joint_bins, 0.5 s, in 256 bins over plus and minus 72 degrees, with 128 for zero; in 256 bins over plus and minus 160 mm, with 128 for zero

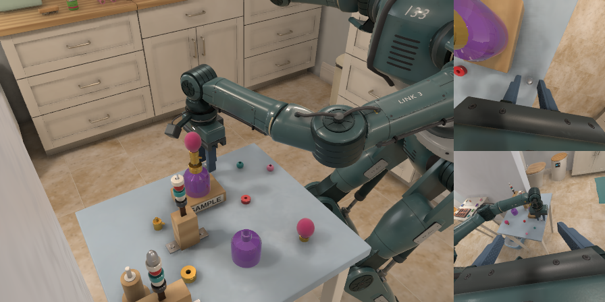R joints 73 56 -20 138 -83 85 38, 347 -135 357, 54 64 -55, 71 -69 -12, 110. L joints 75 10 -76 63 -108 94 75, 554 45 25, 0 1 -100, 42 -91 -1, 34. Torso joints 320. Base. Camera 606 738 590, -12 -78 -61, -99 17 -3

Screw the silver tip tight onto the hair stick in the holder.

128 128 128 128 128 128 128 255 127 128 127 127 127 127 128 80 128 128 128 128
